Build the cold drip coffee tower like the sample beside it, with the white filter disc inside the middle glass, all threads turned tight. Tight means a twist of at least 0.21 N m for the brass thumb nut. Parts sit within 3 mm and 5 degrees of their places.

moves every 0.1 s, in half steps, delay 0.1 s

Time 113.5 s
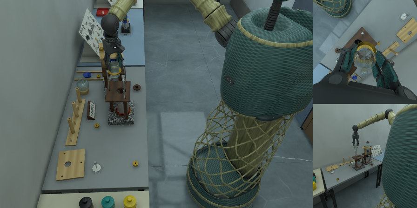C544 R450711542499600499420499440052e512608636

R514596528503472499500
R507602515500486500500
R504590506500494500500
R504568501e475526492
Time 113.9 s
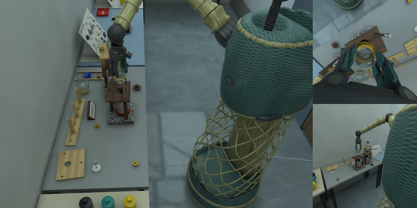C544 R452732548500600500432500426052e507616637

R503536499
hold
hold
hold
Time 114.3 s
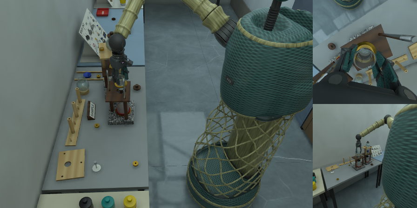C544 R452739548500600500433500426052e505619636

R501498498
hold
hold
R501498498
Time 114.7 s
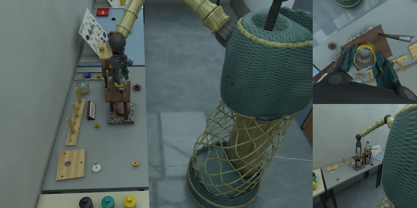C544 R452739548500600500433500426052e505619636

hold
hold
hold
R501514498
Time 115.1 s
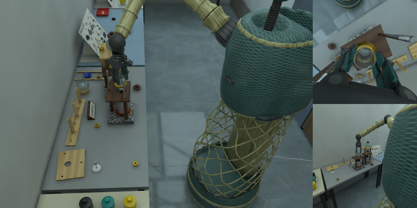C544 R452739548500600500433500426052e505619636

R501528498
R501532498
R501530498
R502532501
